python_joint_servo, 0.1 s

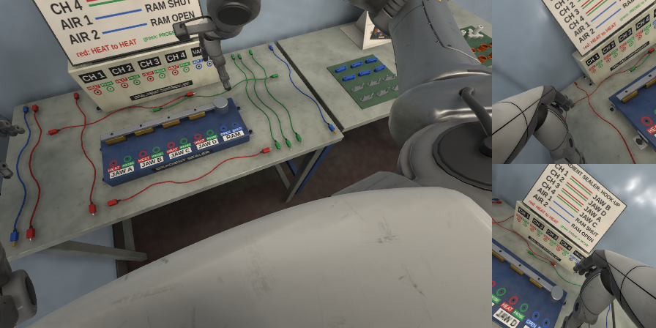R joints 71 56 -49 121 -121 96 -108, 548 -129 263, 0 0 -100, 100 0 0, 104, tips 9 -10 133, 25 112 135, 7 113 135, -11 113 131. L joints 21 33 6 130 33 -111 22, 556 381 196, 0 0 -100, -100 0 0, 104, tips 9 10 133, 25 -112 135, 6 -113 135, -11 -113 131. Torso joints 787. Base. Head -23 62. Camera 114 -25 605, 42 -18 -89, -39 -92 0
right.servo_j([1.242, 0.979, -0.853, 2.115, -2.108, 1.672, -1.883])
right.gripper.move(0.104)
right.move_thumb(0.009, -0.010, 0.133)
right.move_index(0.025, 0.112, 0.135)
right.move_middle(0.007, 0.113, 0.135)
right.move_ring(-0.011, 0.113, 0.131)
left.servo_j([0.370, 0.582, 0.108, 2.271, 0.581, -1.934, 0.389])
left.gripper.move(0.104)
left.move_thumb(0.009, 0.010, 0.133)
left.move_index(0.025, -0.112, 0.135)
left.move_middle(0.006, -0.113, 0.135)
left.move_ring(-0.011, -0.113, 0.131)
torso.move(0.787)
base.move(0.000, 0.000, 0.000)
head.move(-0.403, 1.090)

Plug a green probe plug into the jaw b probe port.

right.servo_j([1.244, 0.978, -0.847, 2.117, -2.104, 1.678, -1.883])
left.servo_j([0.375, 0.583, 0.109, 2.273, 0.584, -1.939, 0.391])
torso.move(0.761)
